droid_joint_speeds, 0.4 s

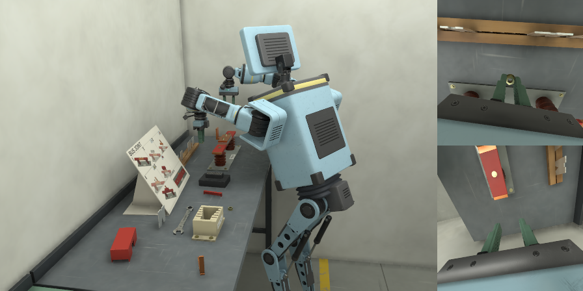R joints 129 22 -92 65 102 -99 -77, 599 -158 236, 1 1 -100, 86 52 1, 38. L joints 131 21 -117 82 -69 73 78, 560 119 101, 1 0 -100, 41 -91 1, 16. Torso joints 443. Base. Camera -1003 1587 724, 67 -68 -29, -72 -69 -4

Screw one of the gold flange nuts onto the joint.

[0.02, -0.10, 0.01, -0.23, -0.01, -0.05, -0.12, 0.65, 0.41, -0.10, 0.07, 0.07, 0.32, 0.23, 0.75, 0.87, -0.002, 0.000, 0.000, 0.000]
